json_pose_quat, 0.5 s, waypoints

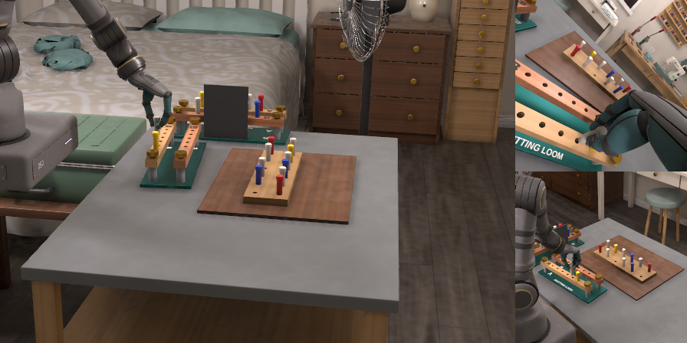R 363 169 116, 0 -1 -100, 98 -21 0, 4, tips 13 29 104, 18 46 105, 4 45 106. Base. Camera 834 -1588 662, -13 93 -34, 99 15 2
{"arm": {"position": [0.363, 0.169, 0.116], "rotation": [0.004, 0.778, 0.629, -0.001], "gripper": 0.004, "thumb": [0.013, 0.029, 0.104], "index": [0.018, 0.046, 0.105], "middle": [0.004, 0.045, 0.106]}, "base": [0.000, 0.000, 0.000]}

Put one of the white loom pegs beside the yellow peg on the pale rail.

{"arm": {"position": [0.365, 0.168, 0.107], "gripper": 0.000, "thumb": [0.012, 0.036, 0.102], "index": [0.018, 0.042, 0.104], "middle": [0.003, 0.042, 0.104]}}
